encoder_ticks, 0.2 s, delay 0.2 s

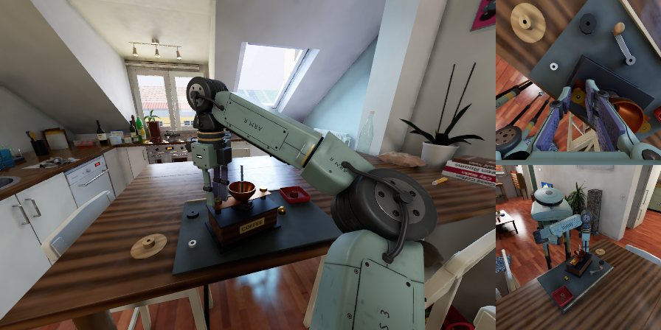R joints 29 124 -62 88 -54 113 3, 606 191 132, 1 1 -100, 95 -31 1, 24. Torso joints 600. Base. Head 13 19. Camera 247 21 352, 92 21 -32, 22 -97 0
2382,3459,1338,3049,1433,3334,2085,24,600,0,0,2048,2195,2264

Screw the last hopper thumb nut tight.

2378,3451,1339,3046,1428,3340,2428,35,600,0,0,2048,2195,2264
